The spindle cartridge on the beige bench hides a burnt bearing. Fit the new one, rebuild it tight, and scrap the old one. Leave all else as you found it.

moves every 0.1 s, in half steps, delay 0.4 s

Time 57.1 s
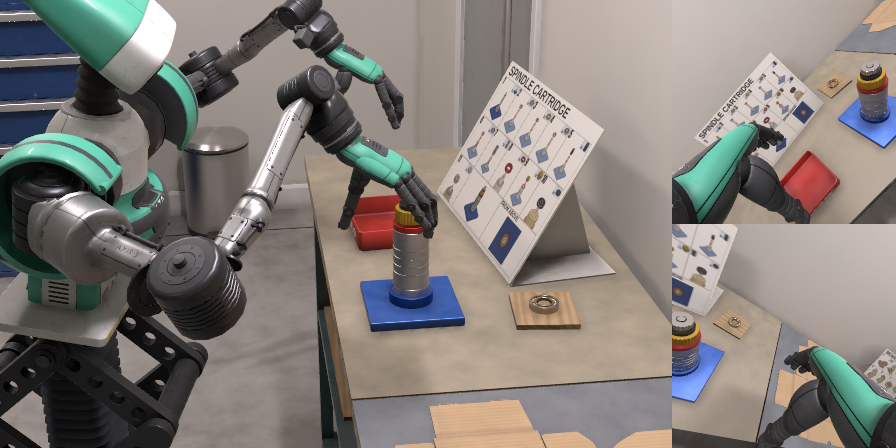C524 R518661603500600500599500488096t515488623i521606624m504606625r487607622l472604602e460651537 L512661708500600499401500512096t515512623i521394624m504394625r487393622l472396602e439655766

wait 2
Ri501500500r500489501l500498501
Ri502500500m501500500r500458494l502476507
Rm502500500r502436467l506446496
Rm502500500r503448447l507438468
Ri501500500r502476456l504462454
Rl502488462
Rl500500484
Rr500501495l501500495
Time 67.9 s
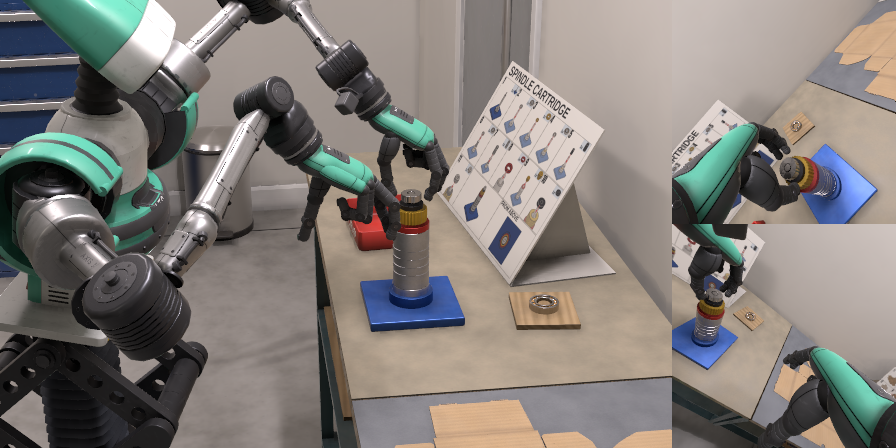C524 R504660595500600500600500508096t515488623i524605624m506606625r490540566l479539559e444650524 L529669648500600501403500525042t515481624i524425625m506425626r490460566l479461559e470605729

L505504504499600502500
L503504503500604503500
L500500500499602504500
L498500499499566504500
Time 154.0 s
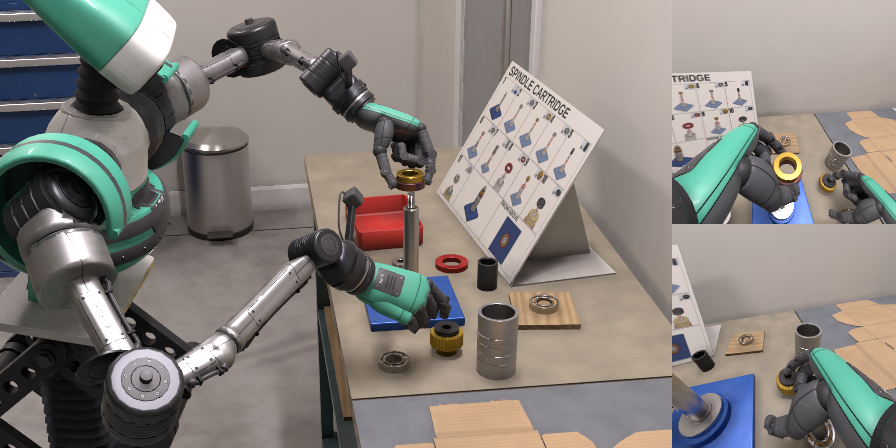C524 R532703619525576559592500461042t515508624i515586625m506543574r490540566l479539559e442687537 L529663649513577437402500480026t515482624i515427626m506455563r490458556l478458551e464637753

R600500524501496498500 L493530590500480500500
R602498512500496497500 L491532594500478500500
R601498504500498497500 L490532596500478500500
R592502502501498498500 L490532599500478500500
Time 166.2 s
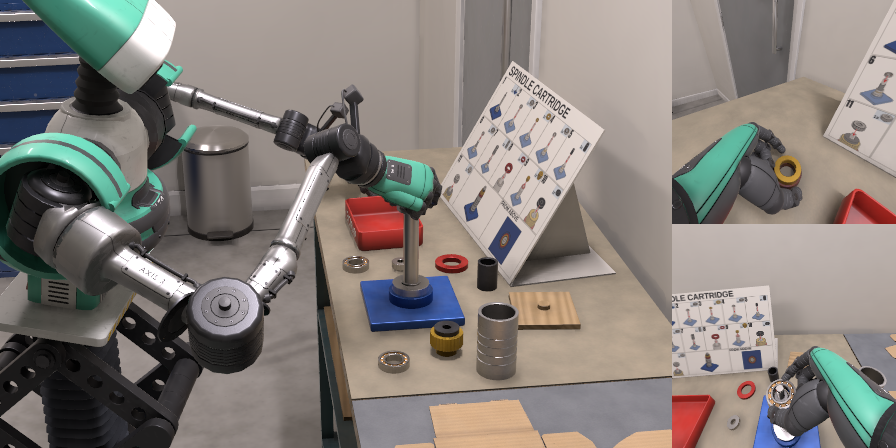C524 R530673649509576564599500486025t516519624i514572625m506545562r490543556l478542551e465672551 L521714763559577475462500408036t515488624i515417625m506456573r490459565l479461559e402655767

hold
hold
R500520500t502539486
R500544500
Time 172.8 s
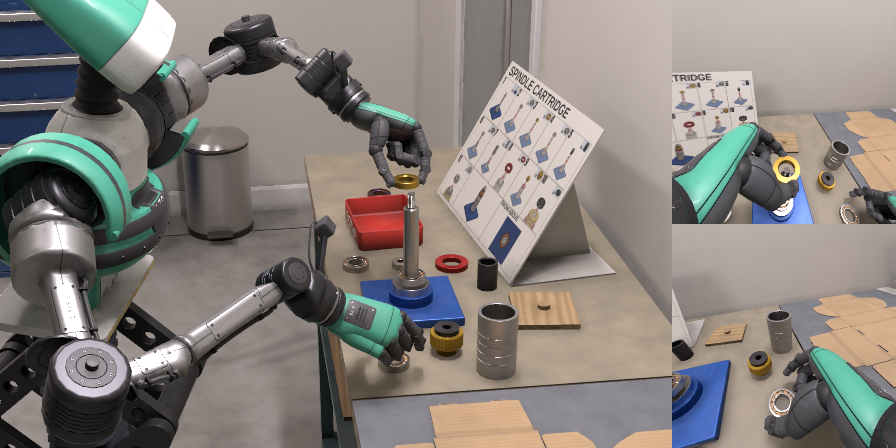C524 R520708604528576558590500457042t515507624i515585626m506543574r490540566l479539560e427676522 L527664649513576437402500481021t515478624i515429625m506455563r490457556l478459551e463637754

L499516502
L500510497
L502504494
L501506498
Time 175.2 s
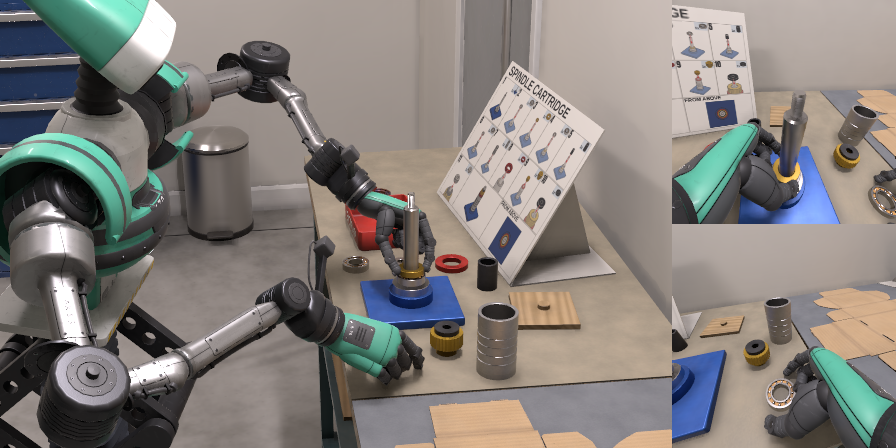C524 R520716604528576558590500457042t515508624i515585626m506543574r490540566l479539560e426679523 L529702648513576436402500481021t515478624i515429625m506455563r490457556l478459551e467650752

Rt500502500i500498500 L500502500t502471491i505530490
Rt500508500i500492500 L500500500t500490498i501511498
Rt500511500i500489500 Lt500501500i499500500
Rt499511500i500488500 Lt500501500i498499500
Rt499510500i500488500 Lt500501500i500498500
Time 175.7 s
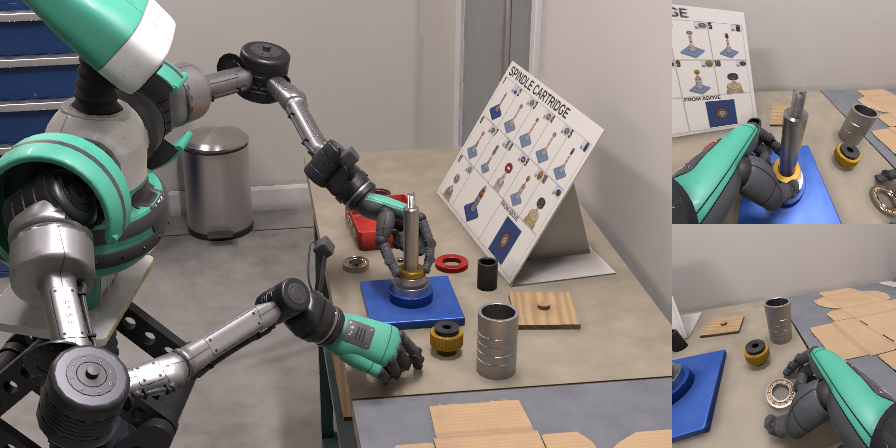C524 R520716604528576558590500457041t515508624i515585626m506543574r490540566l479539560e426679523 L529702648513576437402500481021t515478624i515429625m506455563r490457556l478459551e467650752

Rt499498500i500498500 Lt500501500i500498500
Rt500505499i501492498m500500499r500500499l500500499 Lt500506500i500495500m500501502r500501501l500501501
Rt501513497i502485496m500500497r500500497l500500497 Lt500512500i500489500m500501505r500501502l500501504
Ri502487497l501500497 Lt500509500m500500506r500502506l500501503
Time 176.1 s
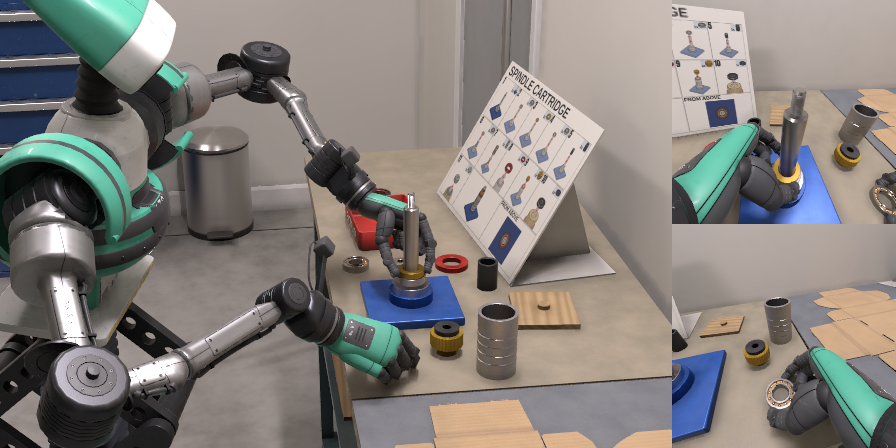C524 R520716604528576558590500457027t515517625i515575626m506543574r490540566l479539560e426679523 L529702648512576437402500481025t515480624i515427626m506455563r490457556l478459551e467649752

Rt501516497i502487497m500500497r500500497 Lt500505500i501495500m500500506r500501504l501501506
R500496500t501522495i502481495m500500497r500500497l501501498 L499498504m500500506r500503504
R500478500t503533490i504469489m500500497l500500498 L495494522t500499500i500501500m500501505r500501505l501501504
R500454500500498500500t504537488i505465487m500500497r500500497l500500498 L491490545l500500502
R499430502500496500500m500500497r500500497l500500498 L488486561r500499503l500500501
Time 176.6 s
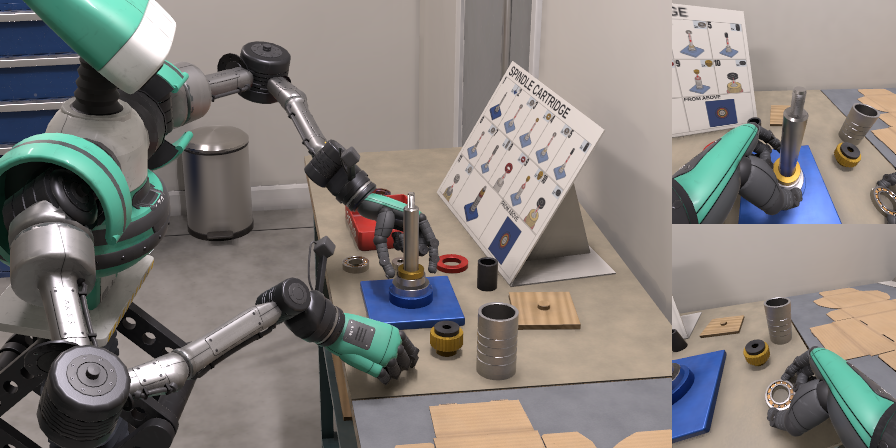C524 R520716604528576558590500457026t515517624i515572625m506544572r490540563l479539557e426679523 L529703648512576437402500481039t515490624i515417626m506456567r490458558l478460554e467650752

R500412503500492500500t503530492i505470491m500500497l500501498 L492486563m500500501
R501404506500490500500t503534489i506467488m500500497r499501498l500501498 L503490544504508498500r500500501
R502404510500490500500t503538487i506463486m500500497l500501498 L518496523508516496500
R508408525500490500500t503540486i504462484m500501498r500501498 L530498507516528493500
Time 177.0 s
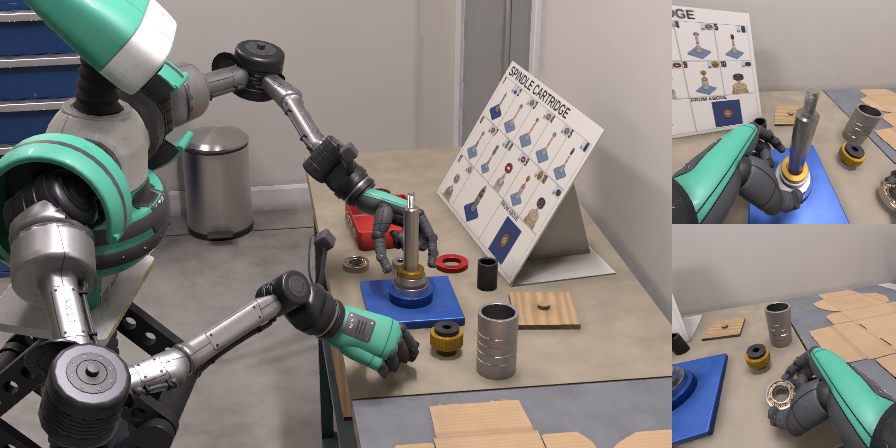C524 R520712604528576558590500457024t515519624i514572625m506544568r491540560l479539555e426677523 L528702653513577437402500481039t515490624i515417626m506456573r490460564l479461559e462649756

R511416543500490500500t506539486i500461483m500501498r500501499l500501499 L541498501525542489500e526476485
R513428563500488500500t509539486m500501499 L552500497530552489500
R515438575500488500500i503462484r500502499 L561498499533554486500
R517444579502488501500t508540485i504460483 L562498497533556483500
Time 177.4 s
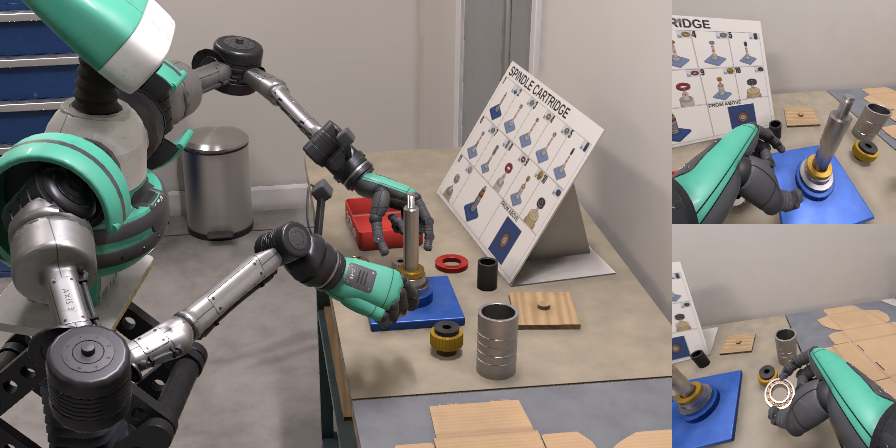C524 R520692605524576560593500463024t514519624i521572626m506544565r490541558l479540552e430671521 L528700663510578439401502486038t515490624i515417626m506456574r490460566l478461559e454648761

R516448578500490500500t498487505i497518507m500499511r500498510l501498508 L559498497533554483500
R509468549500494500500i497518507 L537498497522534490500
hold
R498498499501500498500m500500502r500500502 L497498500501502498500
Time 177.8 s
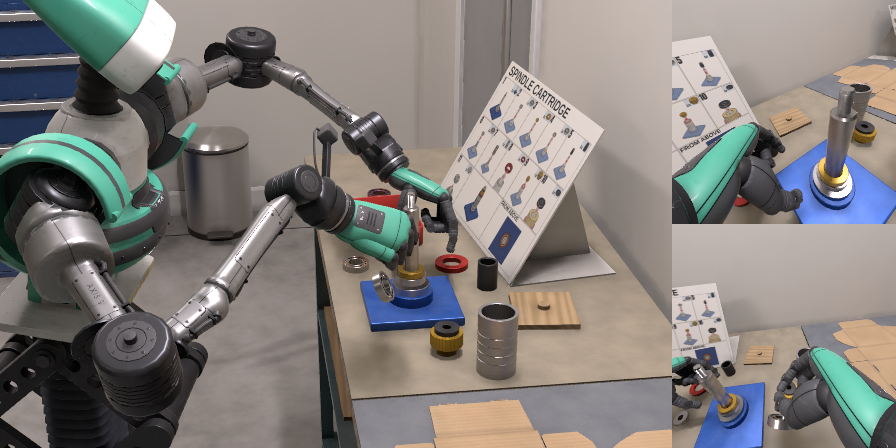C524 R522676618519577561596500471000t517540619i519549618m506545563r490542556l478541551e445670528 L539700663498589455403509523038t515490624i515417626m506456574r490460566l479461559e462643756

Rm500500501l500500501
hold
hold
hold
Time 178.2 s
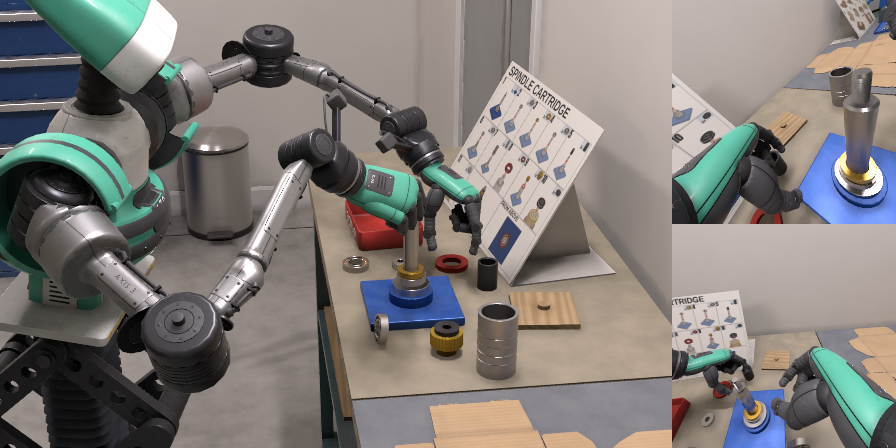C524 R524669629515577562597501475011t515529624i516565625m506544573r490540566l479539559e455669536 L547701664495595471413510549038t515490624i515417626m506456574r490460566l479461559e470641749

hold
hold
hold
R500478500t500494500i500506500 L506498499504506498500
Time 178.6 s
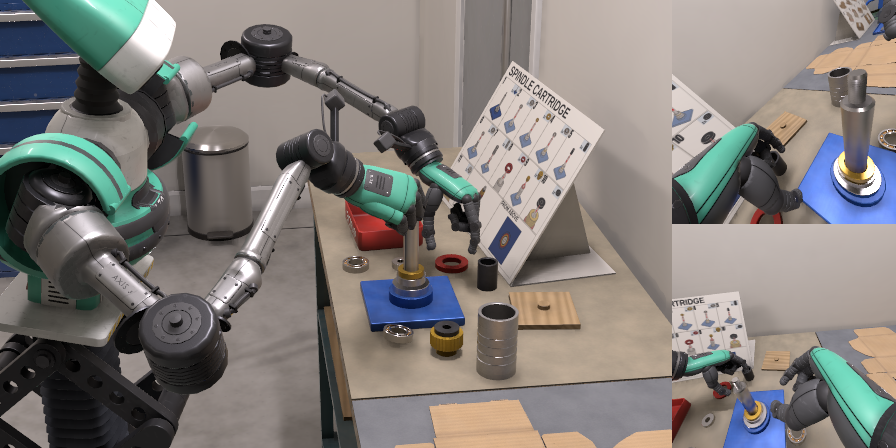C524 R524669628516576563597500475013t515527624i515567625m507544574r490540566l479539560e454669536 L547700664495595471414511549038t515490624i515417626m506456574r490460566l479461559e469641750

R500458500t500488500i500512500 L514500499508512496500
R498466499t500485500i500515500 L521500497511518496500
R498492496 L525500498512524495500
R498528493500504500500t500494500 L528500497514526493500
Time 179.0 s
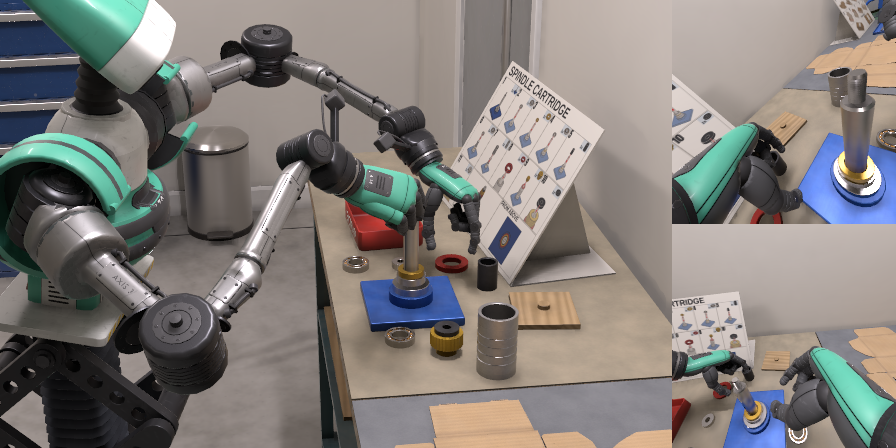C524 R524668628516576563597500475013t515527624i515567625m507544574r490540566l479539560e454669536 L547700664495596471414511550038t515490624i515417626m506456574r490460566l479461559e469641750

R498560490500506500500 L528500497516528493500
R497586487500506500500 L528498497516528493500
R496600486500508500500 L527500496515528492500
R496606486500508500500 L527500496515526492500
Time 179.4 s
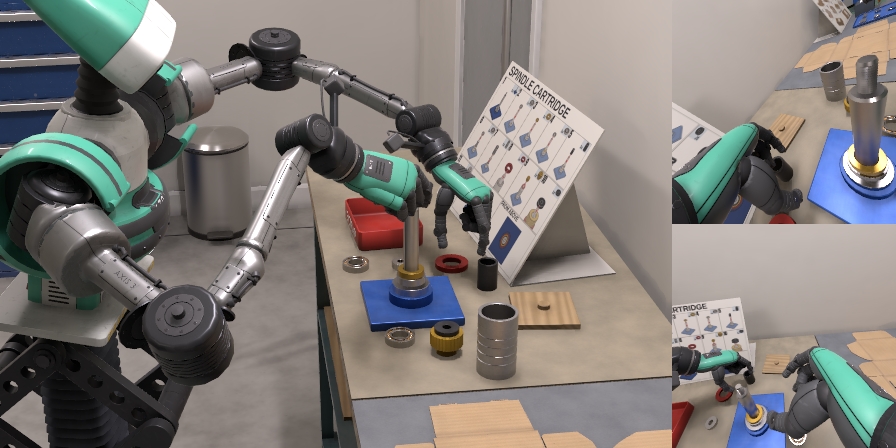C524 R524664628516576562597500475036t515512624i515582625m506544574r490540566l479539560e456667536 L552701664495598480423509563038t515490624i515417626m506456574r490460566l479461559e473642746

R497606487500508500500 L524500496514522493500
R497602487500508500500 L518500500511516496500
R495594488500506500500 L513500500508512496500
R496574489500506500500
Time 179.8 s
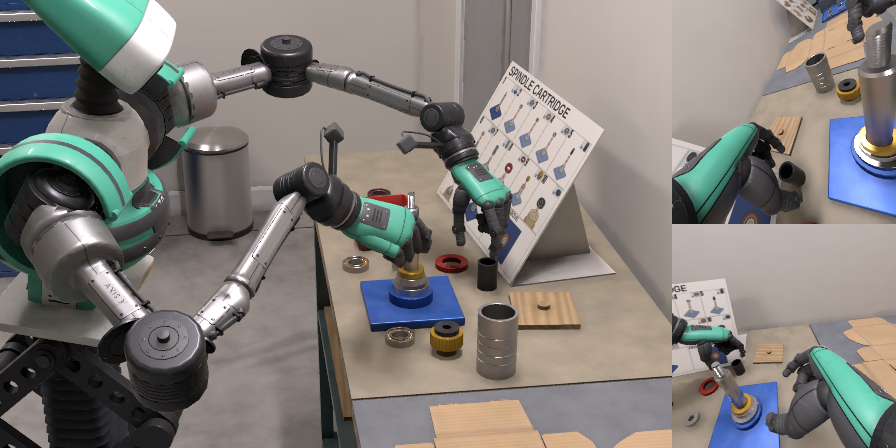C524 R523683625520576562595500470037t515511624i515583625m506544574r490540566l479539560e449673533 L558701663497600492438504579038t515490624i515417626m506456574r490460566l479461559e479643739

R498550493
R498524499 L499500502500500500500
R498506499
R500500500 L500500500
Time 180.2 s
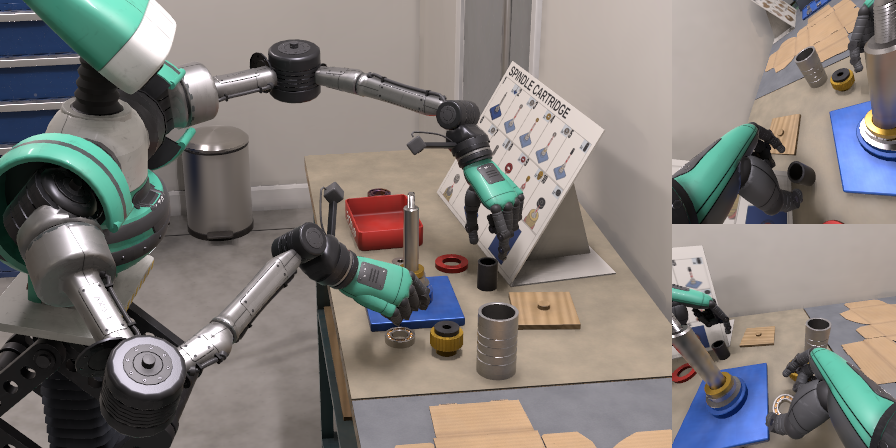C524 R523705622522576561594500465037t515511624i515583625m506544574r490540566l479539560e442681532 L562701663500600500448500585038t515490624i515417626m506456574r490460566l479461559e483644733

hold
hold
Lt500502500i501496500m500500504
Lt500509501i503489501m499495523
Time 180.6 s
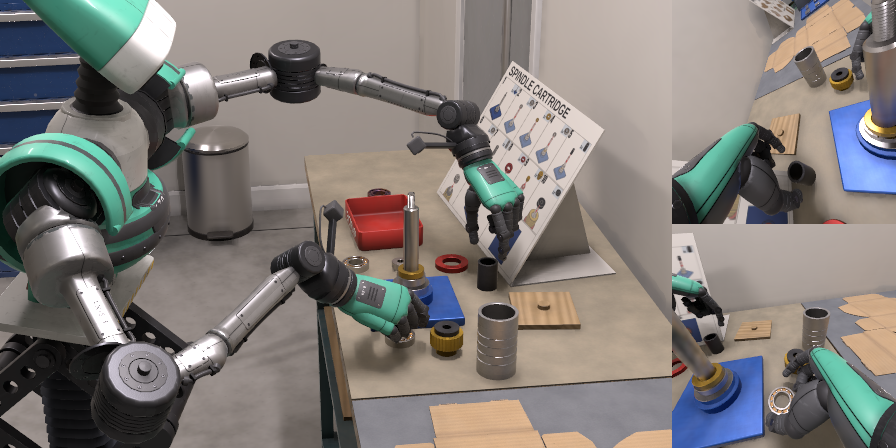C524 R523709622523576560593500464037t515511624i515583625m506544574r490540566l479539560e439683532 L562701664500600500448500586038t515490624i515417626m506456574r490460566l479461559e483644733

Lt500517500i506484500m498475542
Lt500519499i506483499m497452544
Lt500514498i506488498m499446528
Lm503462508
Lm503480500
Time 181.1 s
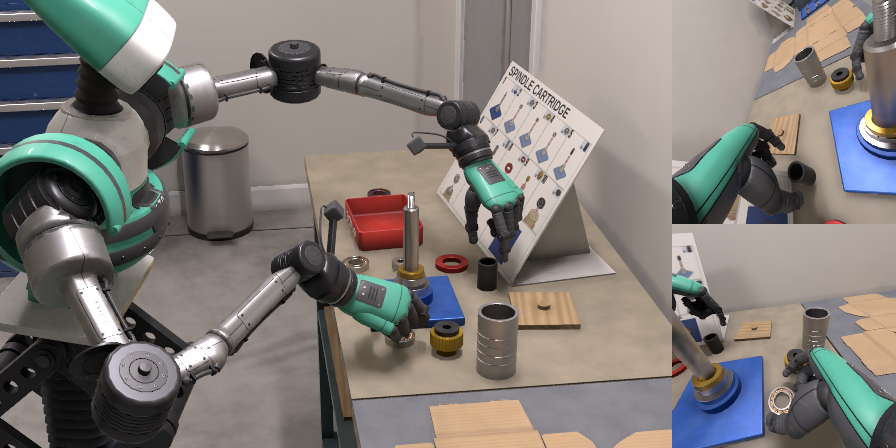C524 R523709622523576560593500464037t515511624i515583625m506544574r490540566l479539560e439683532 L562702664500600500448500586048t515495625i517409626m507455589r490460566l479461559e483644733

hold
R500502500 L500502500t500498501i500503501m501504500
R500518500 L500516500t500492501i500508501m500513500e503502497
R502534501 L501532498t500489501i500511501e500506497
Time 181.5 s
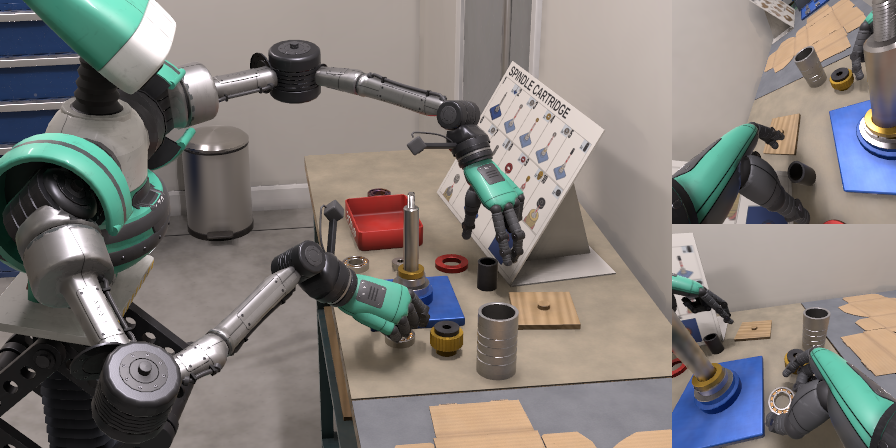C524 R523709622523576560593500464037t515511624i515583625m506544574r490540566l479539560e439683532 L562701664500600500448500586096t515512623i524394624m505399625r490460566l479461559e483644733

R503538500 L502536501t500486501i500512500m500512500
R500534500 L502530501i500511500m500512501
R498522499 L500518500t500495499i500511500m500512500
Lt500497498i500511500m500505500
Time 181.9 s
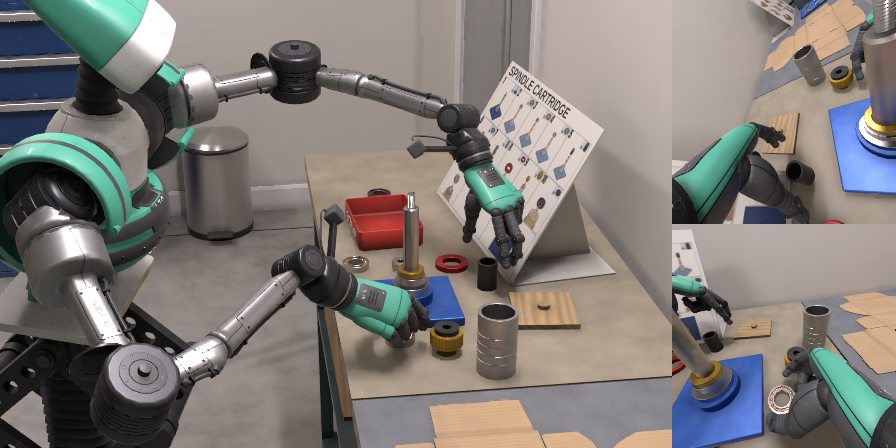C524 R523712622523576560593500464037t515511624i515583625m506544574r490540566l479539560e439684532 L562704663500600500448500586092t515509624i524400626m506404625r490460566l479461559e483644733

Ri499500500 Lt500492499i500504500m500504500
Rt497499500 Lt500490500i500504500m500502500
Ri498500500 Lt500496500i500503500m500505500
Rt496499500 Lt500499500i500503500m500501500
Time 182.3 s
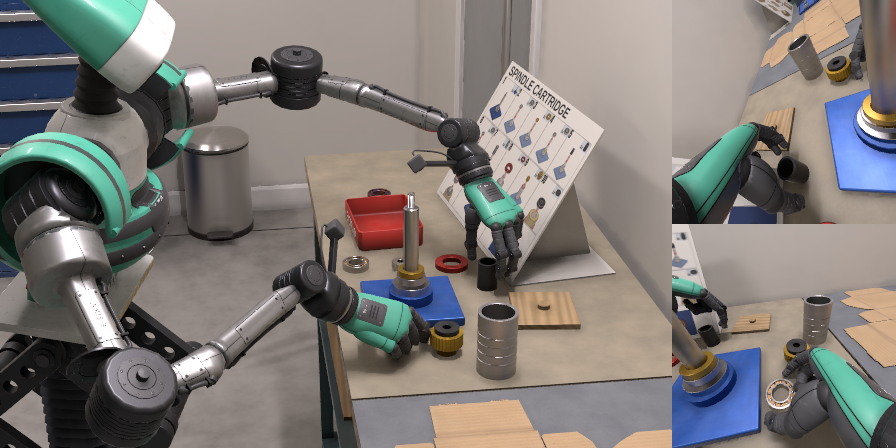C524 R523717622523576561593500464037t517511624i516583625m506544574r490540566l479539560e438685533 L562709663500600500448500586065t515496625i524415626m506418625r490460566l479461559e483646732

R500508500t497504500i499496500 Lt500495500i500505500m500504500
R498504499t498510500i499490500 Lt500489500i500509500m500508500
R497502500t498512500i499488500 Lt500488500i500512500m500512500
R498502499t498511500i499488500 Lt500489500i500513500m500512500
